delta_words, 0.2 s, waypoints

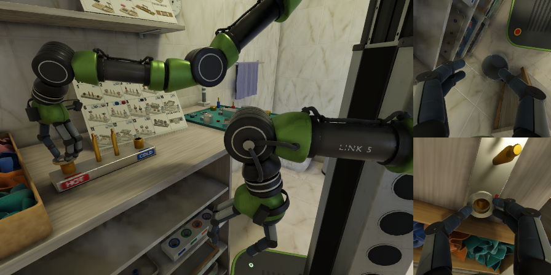R -392 223 480, 1 100 0, 96 -1 -29, 36, tips 0 -27 144, 12 26 146, -12 26 146. L 47 342 294, -36 93 9, 90 38 -21, 60, tips 0 39 145, 12 -38 146, -12 -38 146. Base. Camera 314, -1 36 93, 100 2 0

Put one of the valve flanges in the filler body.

R right 1 down 12 away 1 tipaway 0 close 15t500514496i500488497m500488497 L up 1 away 1 tipaway 0 open 1t500500500i500499500m500499500 B500500500
